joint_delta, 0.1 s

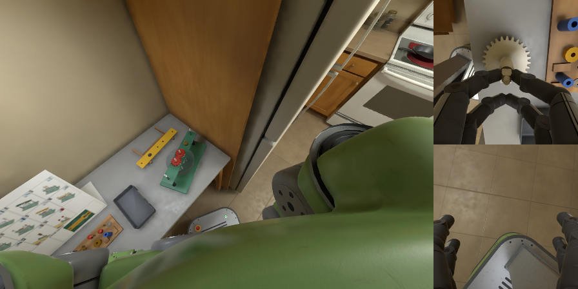R joints 0 -13 -13 19 134 26 83, -172 -260 566, -40 -25 -88, -64 76 8, 126, tips 18 -74 147, 18 74 147, -18 74 147, -18 -74 147. L joints 80 -55 62 97 131 133 -101, 121 418 951, 1 0 -100, 89 46 0, 7, tips 18 12 146, 18 -11 146, -18 -5 146, -18 6 146. Torso joints 831. Base. Head -20 60. Camera 92 -22 1661, 47 -17 -87, -34 -94 0

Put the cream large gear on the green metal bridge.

R500500500500500500500500i500500500m500500500r500500500 L440521526478464545543493t500487494i500519491m500518490r500483491 B500500500
